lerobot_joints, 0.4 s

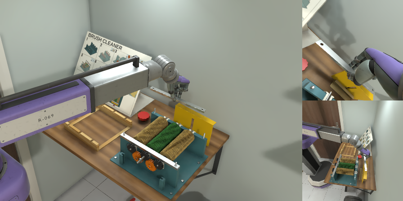R joints 14 89 198 7 -52 -23, 822 -161 173, 1 -12 -99, 100 7 0, 13, tips 14 34 121, 23 61 123, 6 61 123, -8 29 66, -17 31 57. Torso joints 688. Base. Camera -146 -721 955, 66 47 -59, 61 -79 5
{"j1.pos": 13.7, "j2.pos": 88.8, "j3.pos": 197.8, "j4.pos": 7.0, "j5.pos": -51.6, "j6.pos": -22.7, "grip.pos": 14, "thumb_x.pos": 14.3, "thumb_y.pos": 33.8, "thumb_z.pos": 121.4, "index_x.pos": 22.9, "index_y.pos": 61.5, "index_z.pos": 122.6, "middle_x.pos": 5.7, "middle_y.pos": 61.4, "middle_z.pos": 123.1, "ring_x.pos": -7.8, "ring_y.pos": 28.5, "ring_z.pos": 65.6, "little_x.pos": -16.6, "little_y.pos": 30.7, "little_z.pos": 57.2, "t1.pos": 687.9, "forward.pos": 0.0, "left.pos": 0.0, "turn_left.pos": 0.0}

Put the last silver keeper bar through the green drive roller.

{"j1.pos": 19.3, "j2.pos": 88.0, "j3.pos": 149.6, "j4.pos": 8.1, "j5.pos": -51.3, "j6.pos": -25.2, "grip.pos": 0, "thumb_x.pos": 16.0, "thumb_y.pos": 53.8, "thumb_z.pos": 113.3, "index_x.pos": 21.5, "index_y.pos": 50.4, "index_z.pos": 119.6, "middle_x.pos": 5.1, "middle_y.pos": 50.5, "middle_z.pos": 117.7, "ring_x.pos": -8.1, "ring_y.pos": 28.6, "ring_z.pos": 64.1, "little_x.pos": -16.7, "little_y.pos": 31.2, "little_z.pos": 57.2, "t1.pos": 687.9, "forward.pos": 0.2, "left.pos": 0.0, "turn_left.pos": 0.0}
